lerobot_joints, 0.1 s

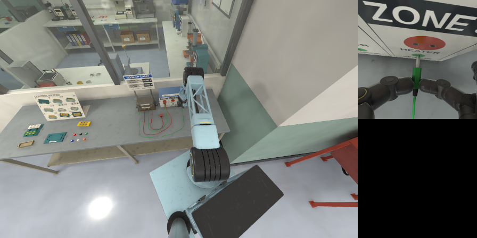R joints 26 79 5 77 55 -6 26, 833 -344 868, 40 -21 -89, -34 -94 7, 7, tips 0 -18 159, 30 99 175, 0 12 161, -30 108 170. Torso joints 829. Camera 3 167 1970, 50 -28 -82, -49 -87 0
{"j1.pos": 26.4, "j2.pos": 79.2, "j3.pos": 4.5, "j4.pos": 77.5, "j5.pos": 55.0, "j6.pos": -6.2, "j7.pos": 26.4, "grip.pos": 4, "thumb_x.pos": 0.0, "thumb_y.pos": -17.6, "thumb_z.pos": 158.5, "index_x.pos": 30.3, "index_y.pos": 99.2, "index_z.pos": 175.0, "middle_x.pos": 0.0, "middle_y.pos": 12.3, "middle_z.pos": 160.6, "ring_x.pos": -30.3, "ring_y.pos": 108.2, "ring_z.pos": 170.2, "t1.pos": 829.2}

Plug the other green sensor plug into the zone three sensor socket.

{"j1.pos": 25.1, "j2.pos": 79.5, "j3.pos": 2.7, "j4.pos": 76.3, "j5.pos": 56.3, "j6.pos": -4.7, "j7.pos": 26.6, "grip.pos": 0, "thumb_x.pos": 0.0, "thumb_y.pos": -6.8, "thumb_z.pos": 152.2, "index_x.pos": 30.3, "index_y.pos": 99.0, "index_z.pos": 175.1, "middle_x.pos": 0.0, "middle_y.pos": -3.7, "middle_z.pos": 150.6, "ring_x.pos": -30.3, "ring_y.pos": 108.6, "ring_z.pos": 170.0, "t1.pos": 829.2}
